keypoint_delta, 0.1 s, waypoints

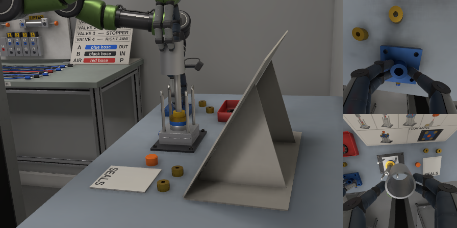R -8 128 1020, 0 100 -4, -30 -4 -95, 50, tips 0 -34 145, 12 33 147, -12 33 147. L 1 350 1315, 2 100 7, -27 7 -96, 24, tips 0 21 145, 12 -20 146, -12 -19 147. Base. Camera 387, -2 28 96, 100 5 0

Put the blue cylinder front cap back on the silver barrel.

R509492541493500485504501515t500511498i500490498m500491498 L500476500506499517498501486t500489496i500508497m500510497 B500500500
